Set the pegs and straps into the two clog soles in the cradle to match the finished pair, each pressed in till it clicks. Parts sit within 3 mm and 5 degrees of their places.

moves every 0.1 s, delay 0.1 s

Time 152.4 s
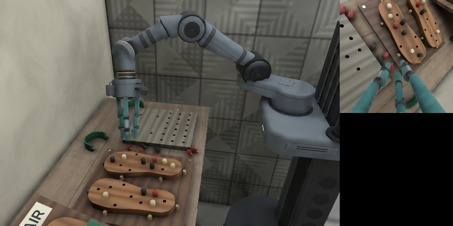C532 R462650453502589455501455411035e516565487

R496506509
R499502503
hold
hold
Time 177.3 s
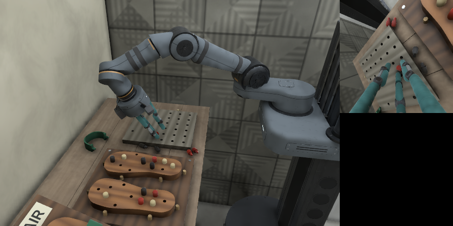C532 R487654465544588519494524403035e509570463

R501474501508523510494
R501483502510532514500e521479516
R501494501510537516500
R502499501509540516500
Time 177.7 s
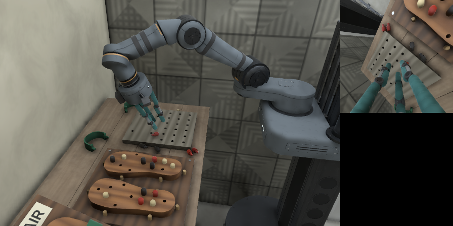C532 R487644465537592516462531413029e515561466

R501500500508541516500
R501500500506541515500
R501499501504543515500
R501499502503543514500
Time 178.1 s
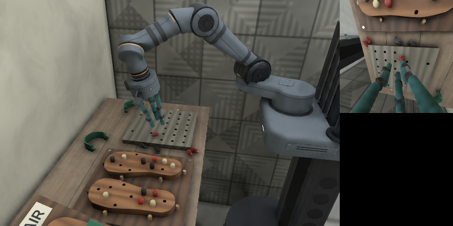C532 R488644466522597510414524455029e525554473

R501500501501543513500
R501503500499539511500
R501506501498535509500
R501508501498526506500
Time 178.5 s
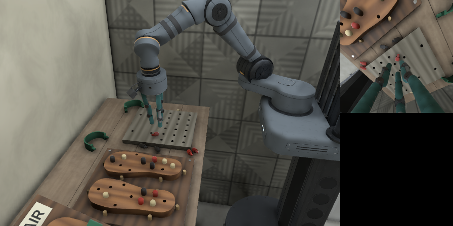C532 R488645466506600503401506515029e535548479

R501507500499517504500
R500504500499509502500
hold
hold
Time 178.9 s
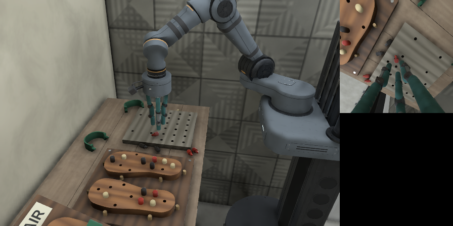C532 R489647466500600500410500543029e539546481

R500500500500500500500
hold
hold
hold
R500511500500509500500e498507501
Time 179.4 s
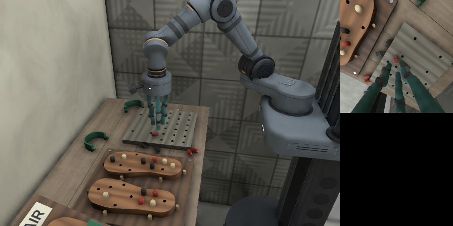C532 R489647466500600500410500543029e539546481

R501521500500516500500
R501523500500513500500
R501519499
R500510500
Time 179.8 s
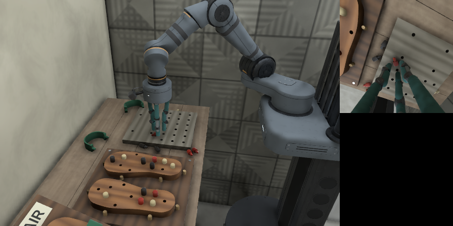C532 R489655466500600500418500557029e537550481

R500503501500500500488
hold
hold
hold
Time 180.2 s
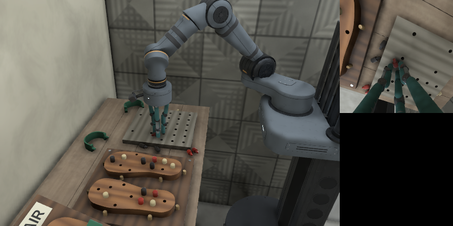C532 R489657466500600500418500558020e536551481

hold
hold
R500498499
R500487498501498500500
R498476494504494499500
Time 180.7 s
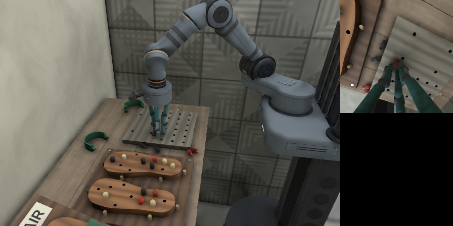C532 R489656466500600500418500557019e536550481

R495475479510483495500
R491482464517471490500
R488492455521465486500
R488499453521464483500
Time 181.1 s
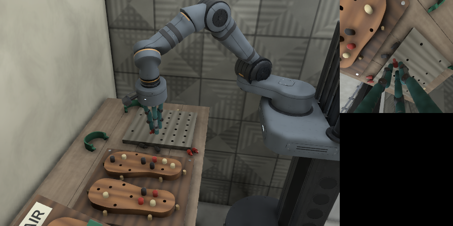C532 R487647458505599514407500536019e532550469

R490504459518468483500
R492509466515474484500
R495515480509484490500
R498519491504493496500
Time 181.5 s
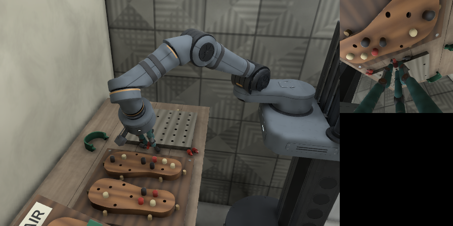C532 R482648441516589544402521493019e518565438

R499513498
R499506495
R498499494497500501500
R499495496494500502500
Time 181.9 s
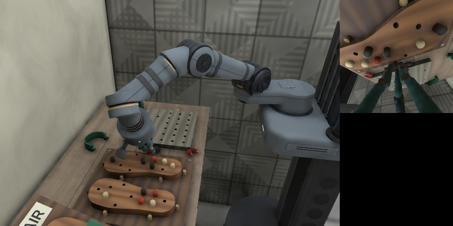C532 R481653438516586548404525488020e516571432

R498493497488500504500
R498494496483500506500
R498496496482500506500
R499496497485500505500
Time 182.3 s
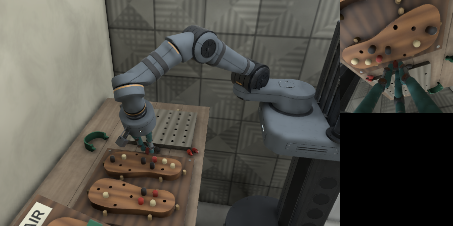C532 R481651436510595530403515483020e520564441

R500492498491500502500
R499487498497499501500
R493486495500493500500
R484488489502485500500
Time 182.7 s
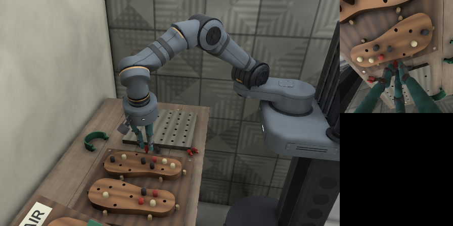C532 R480647435505598520402509480019e524558449

R474491481503475501500
R466494475504467501500
R465499475505467501500
R469505478506472501500
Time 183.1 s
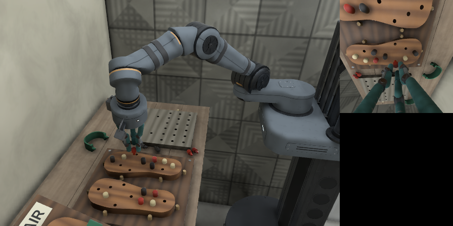C532 R468643427496597525418511444019e521561441

R476508484504481501500
R484508490502489501500
R492505496
R497501499
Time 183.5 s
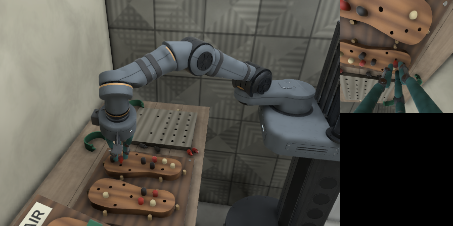C532 R459646421489595528434514426019e517569431

hold
hold
hold
R500503500499500500495
R500505500499500499500
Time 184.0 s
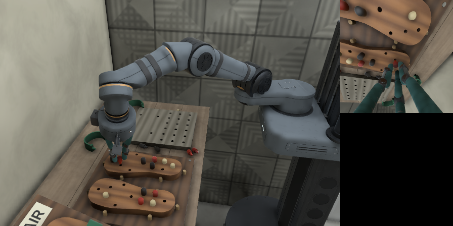C532 R459646421489595528434514426019e517569431

R499506502499500499500
R499506503
R500505502
R500503500
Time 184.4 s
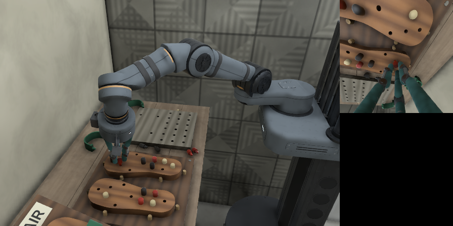C532 R458649421490596526434513426019e516570432

R500502498
hold
hold
R500504499500500500492
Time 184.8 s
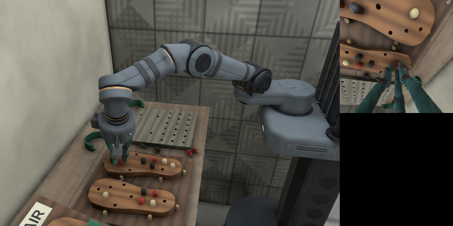C532 R458649421490596527434513426019e516570432

R500508499
R500511499
R500513499
R500513499
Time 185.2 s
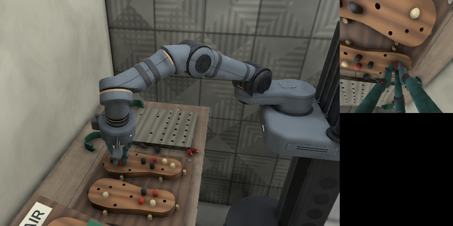C532 R459651421489596527434513426019e516571432

hold
hold
R500505500
R500501500500500500510
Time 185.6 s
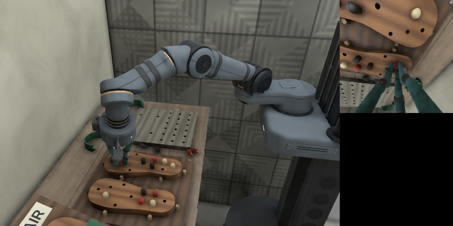C532 R459652421489596527434513426018e516571432

R500501500500500500509
hold
hold
R500498500
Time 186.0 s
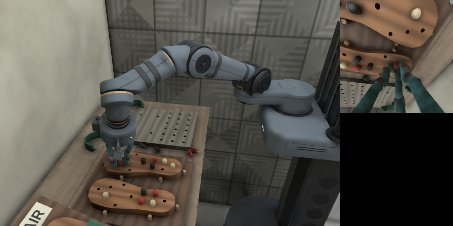C532 R459652421489596527434513426027e516571432

R500489501
R501480504
R509480518496499502500
R518487535492498502510e523466553
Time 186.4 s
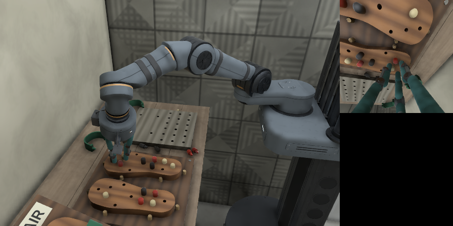C532 R459648422489596527434513426028e517569433

R525493549488498503500
R528497554487498503500
R530499553487497503500
R529500552487497503500
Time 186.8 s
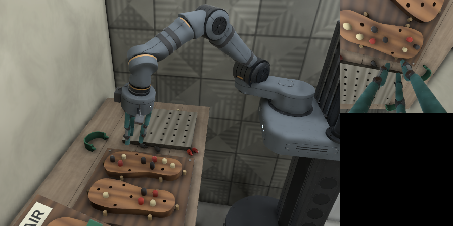C532 R468644440483598512436498423038e530553459

R529501554487498503500
R529500554487498503500
R529500554487497503500
R529500554487497503500
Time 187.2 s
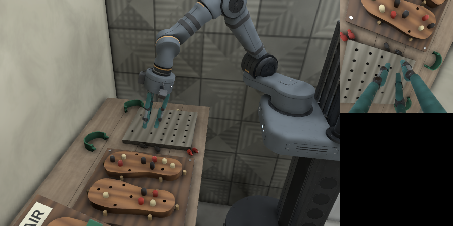C532 R483644466476597490441477422038e547544484

R528501554488498503500
R527502553488498503500
R527505551489497503500
R526507550490497503500
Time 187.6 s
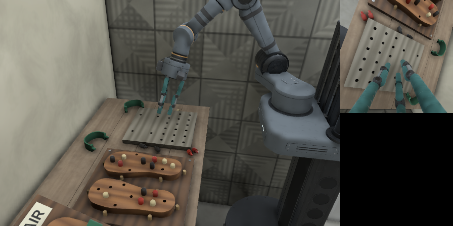C532 R495645489471592472445461426038e562541504

R525509547491498502500
R524511546492498502500e516515535
R523513543493498502500e514516533
R522514539495499502500
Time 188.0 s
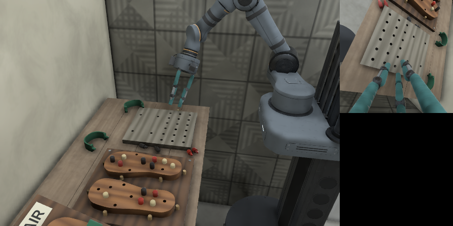C532 R506649509469586460449449430038e570546520

R515513530497499502500
R510510520498499501500
R506505511
R500501501500500500500
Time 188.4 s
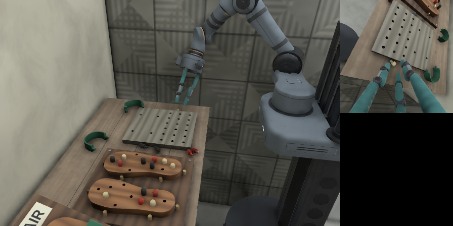C532 R511653518467584456451445432038e573551530

hold
hold
hold
hold
R488494503503500497500
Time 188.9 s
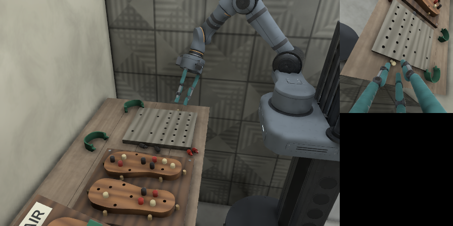C532 R512653518467583456451445432038e573551530

R475488506507500493490
R459486508510500487500
R448487510514501484500
R441492512517502482500
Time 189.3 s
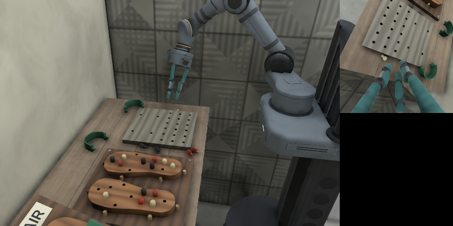C532 R499648522479591465445459427027e563550527

R441497512517502482500
R445503511515502485500
R452507511513501488500
R463508509509501492500
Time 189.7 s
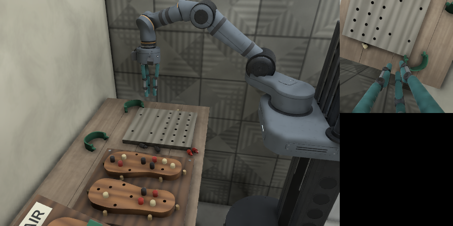C532 R475647527502599486437490423028e532561519

R474507505506501496500
R486504503
R495501501502500500500
R499500501
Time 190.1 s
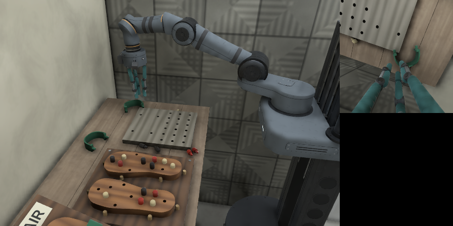C532 R466650529508599492436500424028e515575514

hold
hold
hold
hold
R500511498502498504500
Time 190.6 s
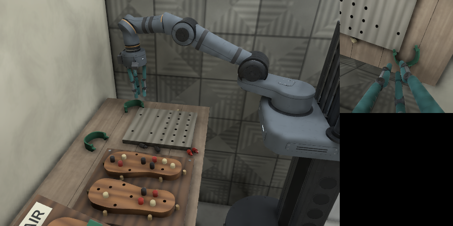C532 R466650529508599493436500423028e515576513

R501521495504497507500
R502521496503499506500
R500516498501500503500e508502502
R499511499
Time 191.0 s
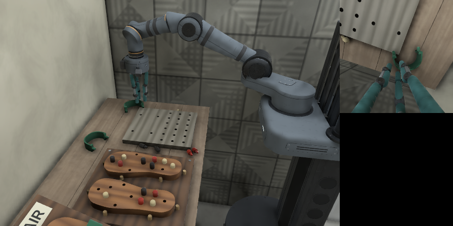C532 R467656528502600497438499422028e520571513

R500504500500500500479
hold
hold
hold
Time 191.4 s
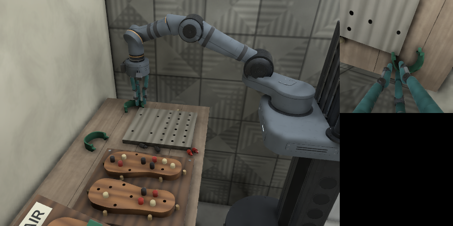C532 R466659528501600498438499422020e521573514

hold
hold
R500498500
R500491500
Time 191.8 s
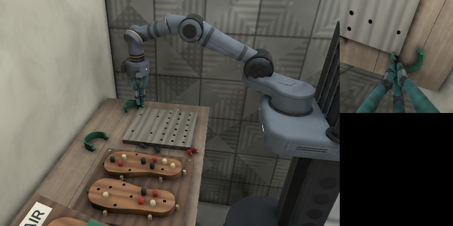C532 R466659528501600498438499422009e521573514

R500484500
R500487500
hold
R500500500
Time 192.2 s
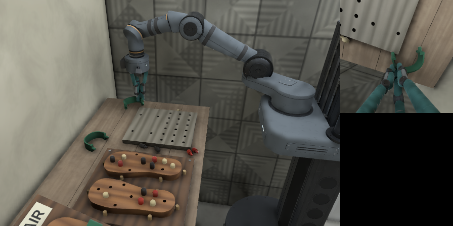C532 R466654528501600498438499422009e521570513

hold
R502499499
R508497493501502501500
R518494485502504502500
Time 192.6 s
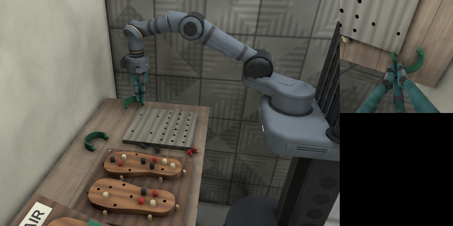C532 R466654528501600498438499422009e522570513

R529492476503506502500
R538492470503508502500
R542495466503509503500
R542498467504510503500
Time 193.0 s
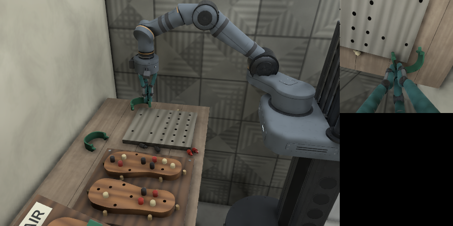C532 R478651518498600502431500428009e535558508

R540501468503509502500e535483484
R534504472502508501500
R523509483501505500500
R510514492500502499500
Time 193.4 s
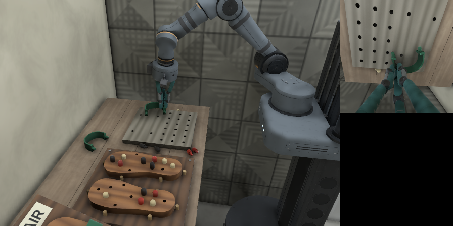C532 R495651504493599508422500438009e551549501

R502511497
R501505499500500500519
R500501499500500500500
hold
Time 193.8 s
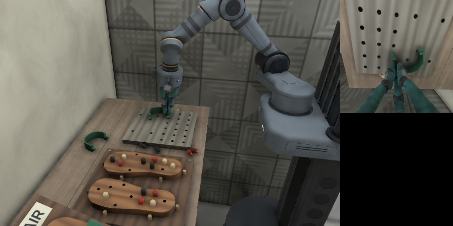C532 R497655502493599509421500439010e551549500

R499500500
hold
hold
R500498500
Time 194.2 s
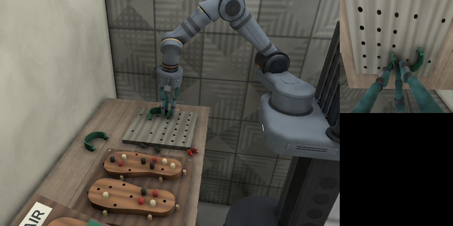C532 R497655502494599509421500439028e551550500

R500491500
R500482500
R500474500498501500500
R500472501494504498500
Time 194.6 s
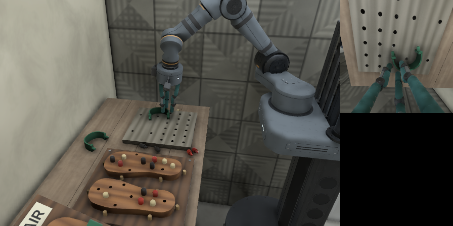C532 R497651502493599509421500439028e552548500

R501480503485509494500
R500490504476514491492
R499498505472516489500
R499501504471516487500
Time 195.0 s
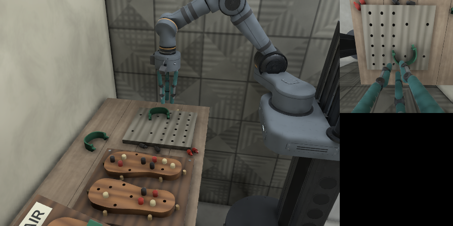C532 R497642503500599489414495450027e551547507

R499503503474514487500
R499505503478512488500
R500509502484509490500
R500511501490505493500
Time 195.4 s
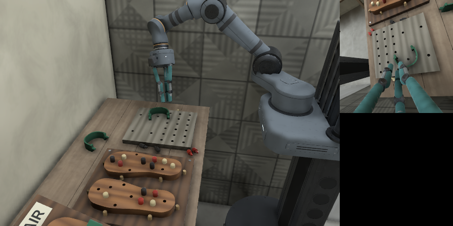C532 R497643505512586451404497471020e540559522

R501508500495502497500
hold
hold
hold
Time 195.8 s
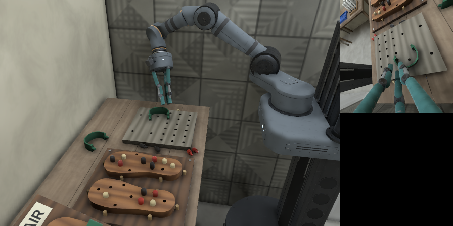C532 R497646505514580442403500476020e536564526

hold
R501506496
R503512492500499499500
R503513491
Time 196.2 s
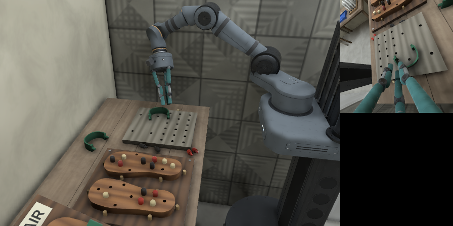C532 R498647504514580442403500476020e537564526

R502512492
R502511493
R502509493
R501506496
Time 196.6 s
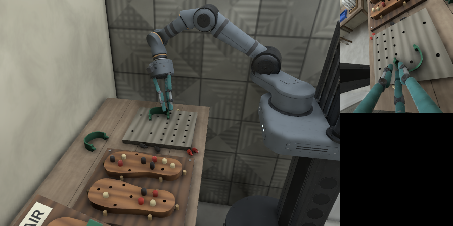C532 R499653501516580442403501475020e535566525

R501502499500500501480
hold
R500499500
hold
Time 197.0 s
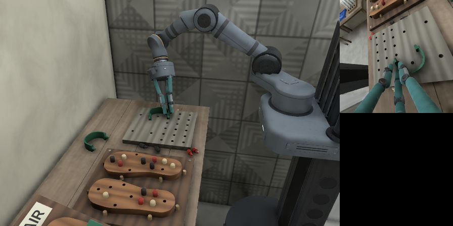C532 R499654500515580442403500475016e536566524

hold
hold
hold
hold
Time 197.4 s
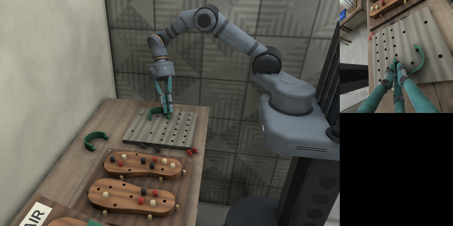C532 R499654500515580442403500475010e536566524

R500498500
R500489499502500499500
R498480497505500499500
R495479489516501497500e505479472
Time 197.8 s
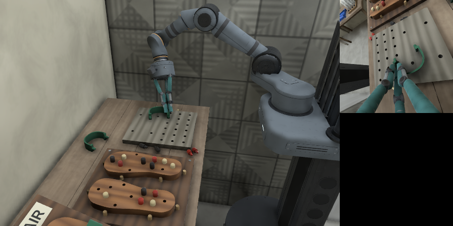C532 R499652499515581443403501476009e536564524

R492484481526503495500e502477456
R489491476532503495500
R488497476534503496500
R488500477535504496500
